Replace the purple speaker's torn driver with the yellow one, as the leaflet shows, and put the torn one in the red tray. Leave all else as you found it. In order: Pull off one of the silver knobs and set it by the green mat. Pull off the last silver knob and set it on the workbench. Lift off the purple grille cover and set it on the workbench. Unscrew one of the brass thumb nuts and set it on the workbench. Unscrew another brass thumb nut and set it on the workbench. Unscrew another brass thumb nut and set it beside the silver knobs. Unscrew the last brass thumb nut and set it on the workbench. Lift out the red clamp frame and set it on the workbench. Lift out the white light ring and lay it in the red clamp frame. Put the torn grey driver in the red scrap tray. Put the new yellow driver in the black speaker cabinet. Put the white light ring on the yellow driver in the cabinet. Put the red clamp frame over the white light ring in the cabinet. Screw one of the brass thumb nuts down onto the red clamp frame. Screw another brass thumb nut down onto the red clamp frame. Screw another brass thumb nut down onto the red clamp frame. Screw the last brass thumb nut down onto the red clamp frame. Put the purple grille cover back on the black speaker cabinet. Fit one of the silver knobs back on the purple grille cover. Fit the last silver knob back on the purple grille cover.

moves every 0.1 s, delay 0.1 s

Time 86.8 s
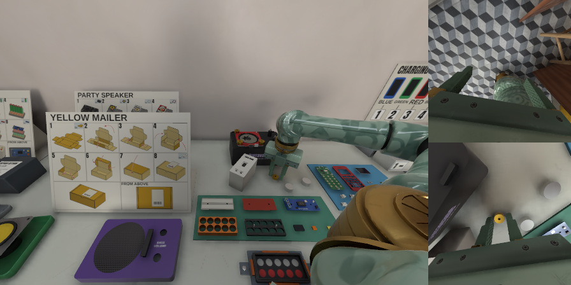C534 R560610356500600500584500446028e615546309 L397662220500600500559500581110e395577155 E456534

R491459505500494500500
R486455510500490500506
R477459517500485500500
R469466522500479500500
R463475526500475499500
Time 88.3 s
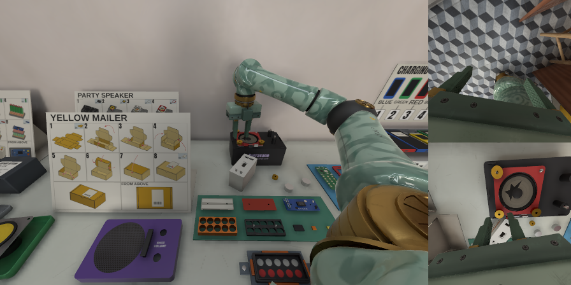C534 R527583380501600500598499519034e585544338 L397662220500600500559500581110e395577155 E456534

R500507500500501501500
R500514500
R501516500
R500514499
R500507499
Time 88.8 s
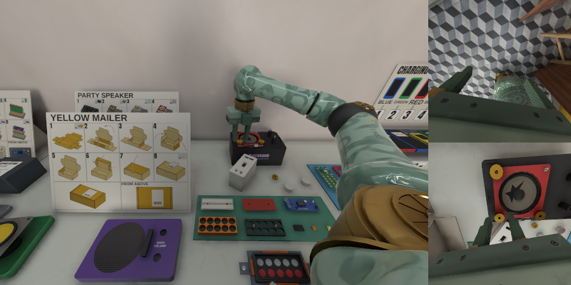C534 R527588380500600500598500518034e586545337 L397662220500600500559500581110e395577155 E456534

hold
hold
R500500500500496500466
R500500500500489500500
R500499500501474500500
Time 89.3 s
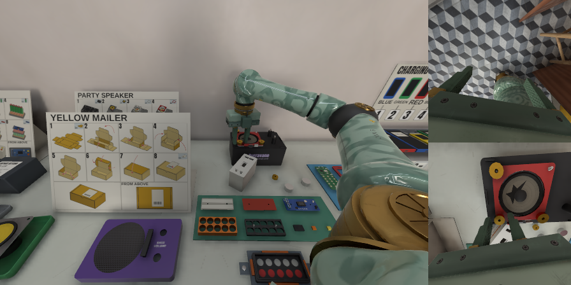C534 R527590380500600500598500522021e586546337 L397662220500600500559500581110e395577155 E456534

R501499500501458500500
R501499499500451500500
R501499499500449500500
R501499499501448500500
R501499500501448500500
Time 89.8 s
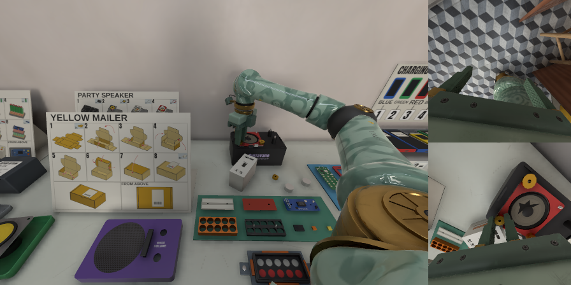C534 R527590379499600500554501584020e586547337 L397662220500600500559500581110e396577155 E456534

R501499500501449499500
R501499500501452499500
R501499500501469500500
R501499500501488500500
hold
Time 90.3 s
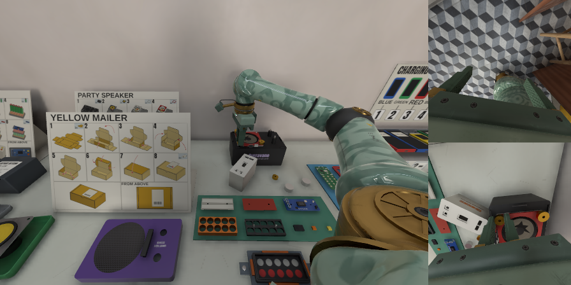C534 R527590380499600500483500598020e585548337 L397662220500600500559500581110e396577155 E456534

hold
R501499500500513500510
R501499500500528500509
R501499500500544500500
R500499500500555500500
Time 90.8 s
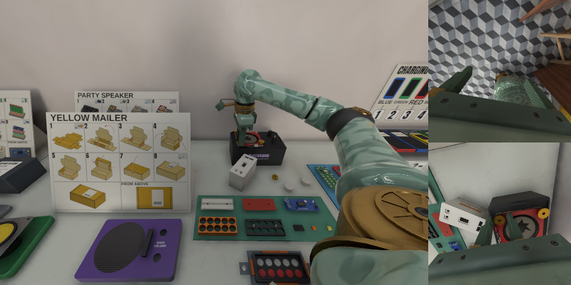C534 R527590380499600500508500600029e586548337 L397662220500600500559500581110e395577155 E456534

R500500499499560500500
R500500499499562500500
R500500500499562500500
R500499500500558500500
R500499499500536500500
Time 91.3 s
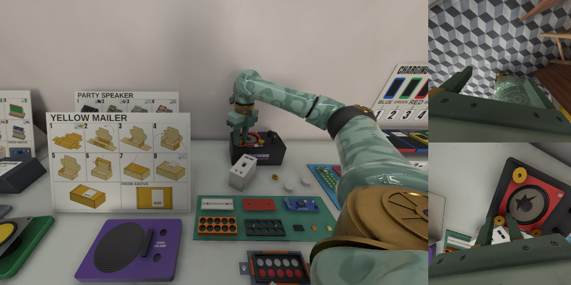C534 R527590380500600500592500538029e585546337 L397662220500600500559500581110e395577155 E456534

R501499499500512501487
R501500500500489501500e501496500
R501500500500473500500
R501500500501457499500
R501500500501445499494
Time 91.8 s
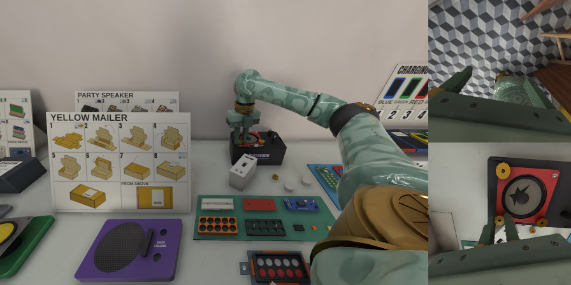C534 R528589379499600500591501542020e586545337 L397662220500600500559500581110e396576154 E456534

R501500500501439500500
R501500500501439500500
R501500500501439499500
R501500500501443499500
R501500500501464499500
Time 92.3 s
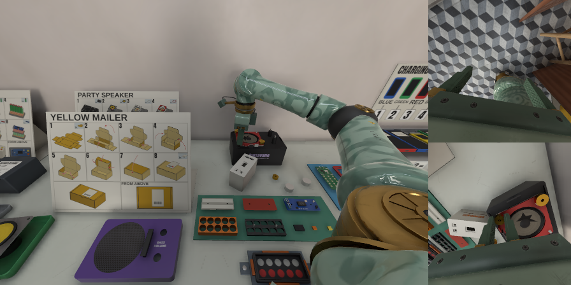C534 R527589379499600500504500600020e586547337 L397662220500600500559500581110e396576154 E456534

R501500500501488500510
R501500500501510500508
R500499500500527500500
R500499500500543500500
R500500500499555500500
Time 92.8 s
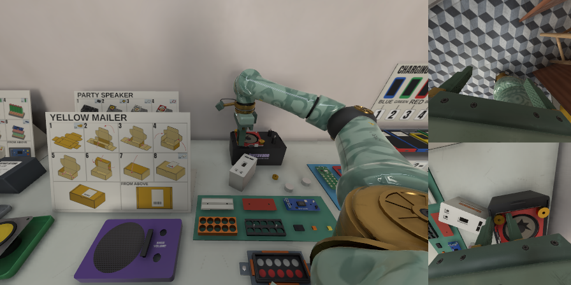C534 R527589380500600500509500600028e586547337 L397662220500600500559500581110e395576154 E456534

R500499500499560501500
R500499499499562501500
R500499499500562500500
R500500499499557500500
R500500500499536500500
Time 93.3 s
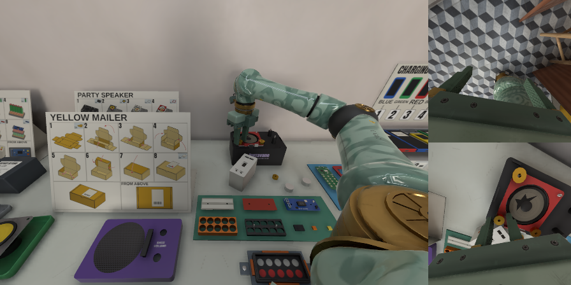C534 R527589380500600500592500539028e586546337 L397662220500600500559500581110e395576154 E456534

R501499500500512500488
R500499499501490500500
R501499500501473500500
R501499500500457500500
R501499500500445500494
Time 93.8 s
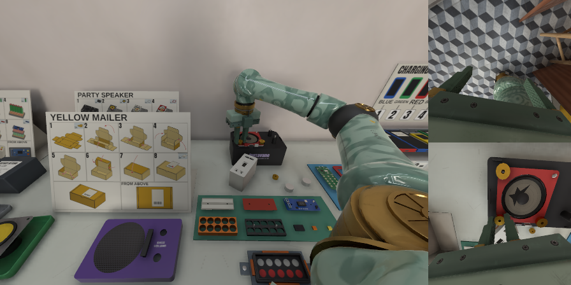C534 R527589380500600500591500543020e586546337 L397662220500600500559500581110e396576154 E456534

R501499500501440500500
R501499500501439500500e500500500
R501499500501439499500
R501499500501442499500
R501499500501463500500
